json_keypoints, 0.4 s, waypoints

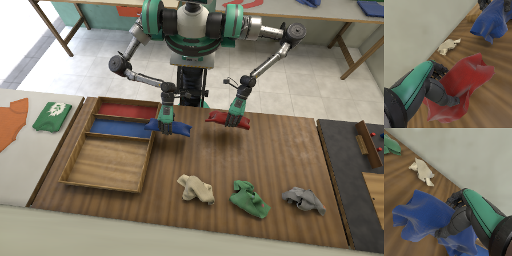R 509 -61 145, 20 2 -98, 98 0 20, 68, tips 17 -10 123, 22 73 126, 4 73 126, -13 73 123, -28 68 109. L 408 256 146, 11 -3 -99, -95 30 -11, 70, tips 18 -2 125, 21 -92 128, 4 -84 127, -13 -83 121, -28 -84 109. Base. Camera 931 100 962, -47 -5 -88, -12 99 1
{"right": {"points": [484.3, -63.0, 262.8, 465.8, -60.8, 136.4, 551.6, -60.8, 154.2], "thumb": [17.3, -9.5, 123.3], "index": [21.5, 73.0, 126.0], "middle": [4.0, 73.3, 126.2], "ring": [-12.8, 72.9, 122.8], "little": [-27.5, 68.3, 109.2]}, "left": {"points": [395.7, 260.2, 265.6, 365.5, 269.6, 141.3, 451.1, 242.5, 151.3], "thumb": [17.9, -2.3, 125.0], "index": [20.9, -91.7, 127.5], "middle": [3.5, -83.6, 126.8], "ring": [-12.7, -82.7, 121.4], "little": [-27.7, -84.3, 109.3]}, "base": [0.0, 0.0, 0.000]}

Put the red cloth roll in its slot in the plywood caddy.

{"right": {"points": [485.4, -63.5, 263.5, 472.3, -61.5, 138.8, 544.0, -61.1, 152.6], "thumb": [15.9, 19.9, 126.0], "index": [21.0, 59.1, 123.0], "middle": [4.2, 64.9, 123.9], "ring": [-12.9, 65.6, 121.4], "little": [-27.5, 67.5, 109.2]}, "left": {"points": [395.8, 259.7, 265.8, 371.5, 266.7, 142.5, 443.9, 244.4, 150.4], "thumb": [16.3, -22.3, 124.8], "index": [20.9, -91.8, 127.5], "middle": [4.5, -67.5, 123.2], "ring": [-12.6, -83.0, 121.4], "little": [-27.5, -85.7, 109.0]}, "base": [0.1, -111.2, 0.000]}
